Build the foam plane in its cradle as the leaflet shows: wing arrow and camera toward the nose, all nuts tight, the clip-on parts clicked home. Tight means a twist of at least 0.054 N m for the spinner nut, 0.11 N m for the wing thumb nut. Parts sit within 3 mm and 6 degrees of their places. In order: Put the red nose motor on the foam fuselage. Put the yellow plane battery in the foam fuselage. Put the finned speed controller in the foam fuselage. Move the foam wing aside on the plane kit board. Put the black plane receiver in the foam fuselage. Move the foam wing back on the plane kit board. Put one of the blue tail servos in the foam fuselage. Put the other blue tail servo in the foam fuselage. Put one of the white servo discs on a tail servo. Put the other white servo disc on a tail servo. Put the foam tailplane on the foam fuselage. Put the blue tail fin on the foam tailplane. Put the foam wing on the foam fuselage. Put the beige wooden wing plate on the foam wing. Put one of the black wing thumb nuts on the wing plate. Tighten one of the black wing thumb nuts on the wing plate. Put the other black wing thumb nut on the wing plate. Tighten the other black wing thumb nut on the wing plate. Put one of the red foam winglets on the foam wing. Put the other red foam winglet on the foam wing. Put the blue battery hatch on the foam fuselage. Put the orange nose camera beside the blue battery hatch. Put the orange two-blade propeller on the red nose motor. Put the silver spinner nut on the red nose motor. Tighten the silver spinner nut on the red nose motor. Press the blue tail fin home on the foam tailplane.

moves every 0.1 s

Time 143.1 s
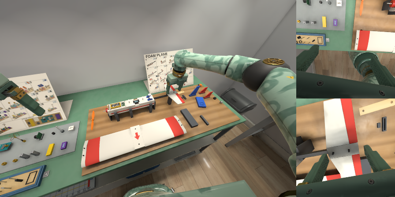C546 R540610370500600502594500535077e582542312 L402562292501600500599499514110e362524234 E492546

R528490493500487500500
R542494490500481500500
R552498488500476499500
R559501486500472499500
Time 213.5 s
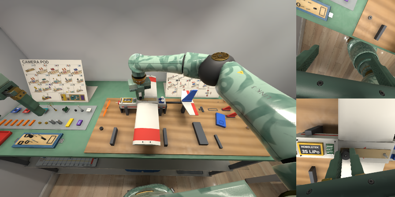C546 R487608353501600500597499526018e547539316 L402562292501600500599499514110e362524234 E492546

R502501499500557500500
R501501499499558500500
R501501499499558500500
R501501498500556500500
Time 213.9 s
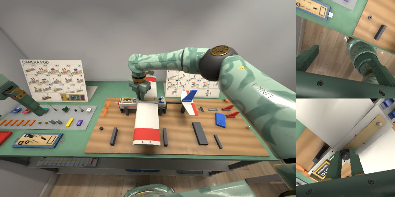C546 R487608353501600500577500436018e545534315 L402563292501600500599499514110e362524234 E492546

R501501499500546500500
R501501499500533500500
R501501499500518500500e496494499
hold
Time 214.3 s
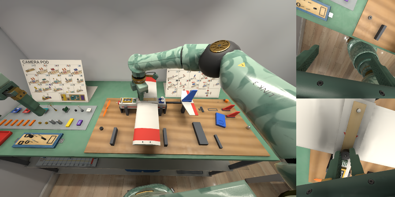C546 R487608353501600501545500411018e544531315 L402563292501600500599499514110e362524234 E492546

hold
hold
R501501499500499500510
R501501499500499500509
